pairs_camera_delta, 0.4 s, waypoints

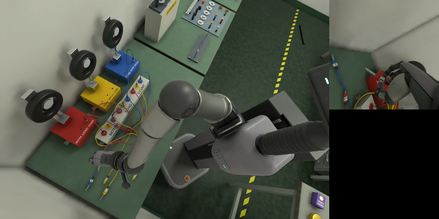R -263 200 647, -41 14 90, -90 -20 -38, 4, tips 15 26 90, 17 49 92, 6 38 53, -9 37 47. Base. Camera 891, 17 -35 -92

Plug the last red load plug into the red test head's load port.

position x=-46 y=-66 z=-5 rotation rx=+21.1 ry=+2.5 rz=-0.5 grip=-4 thumb thumb_x=+1 thumb_y=+8 thumb_z=-4 index index_x=+0 index_y=-7 index_z=-4 middle middle_x=+0 middle_y=+0 middle_z=+0 ring ring_x=+0 ring_y=-1 ring_z=+1 | base forward=+0 left=+0 turn_left=+0.0
